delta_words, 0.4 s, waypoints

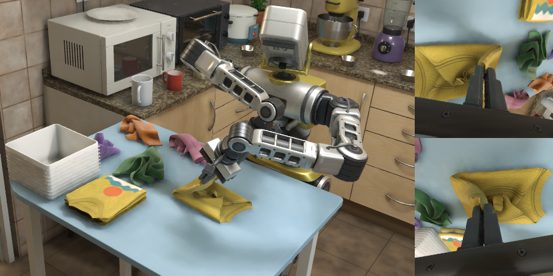R 130 782 1375, -40 91 13, 67 39 -64, 4. L 39 784 1277, -39 84 38, -60 -54 58, 5. Base. Camera 906, 3 46 89, 100 -6 0

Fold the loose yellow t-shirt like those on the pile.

R right 26 down 30 near 23 tipaway 2 tipleft 2 close 4 L right 26 down 30 near 24 tipaway 1 tipleft 1 close 1 B500500500
